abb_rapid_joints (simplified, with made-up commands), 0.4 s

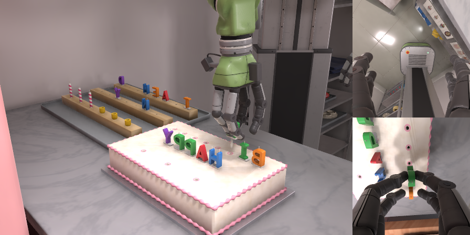R joints 11 38 11 58 136 133 -12, 635 -284 131, 3 9 -100, -68 73 4, 5, tips 18 -11 146, 18 11 148, -18 19 147, -18 -19 147. L joints -20 -45 86 71 120 148 -130, 378 87 159, 0 0 -100, 0 -100 0, 126, tips 18 74 147, 18 -74 147, -18 -74 147, -18 74 147. Torso joints 814. Base. Camera 1308 -377 414, -93 -5 -36, -4 100 -1
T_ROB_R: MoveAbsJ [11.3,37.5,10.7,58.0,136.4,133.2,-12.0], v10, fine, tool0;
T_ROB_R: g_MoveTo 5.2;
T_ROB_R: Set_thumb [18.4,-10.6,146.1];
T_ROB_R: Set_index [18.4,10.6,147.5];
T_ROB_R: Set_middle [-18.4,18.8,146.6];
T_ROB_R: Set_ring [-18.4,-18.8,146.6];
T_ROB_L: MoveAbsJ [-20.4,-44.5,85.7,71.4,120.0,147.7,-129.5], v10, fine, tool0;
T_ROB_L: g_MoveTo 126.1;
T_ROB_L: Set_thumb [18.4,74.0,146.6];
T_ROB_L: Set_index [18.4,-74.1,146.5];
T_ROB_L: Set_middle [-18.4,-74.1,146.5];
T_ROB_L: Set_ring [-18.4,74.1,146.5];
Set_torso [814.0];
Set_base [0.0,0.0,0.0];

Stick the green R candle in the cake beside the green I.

T_ROB_R: MoveAbsJ [11.9,39.3,8.9,55.7,138.4,131.7,-10.6], v30, fine, tool0;
T_ROB_R: g_MoveTo 0.0;
T_ROB_R: Set_thumb [18.4,-3.1,142.7];
T_ROB_R: Set_index [18.4,-0.3,143.7];
T_ROB_R: Set_middle [-18.4,18.9,146.8];
T_ROB_R: Set_ring [-18.4,-18.9,146.8];
T_ROB_L: MoveAbsJ [-20.4,-44.6,85.7,71.5,120.0,147.7,-129.5], v10, fine, tool0;
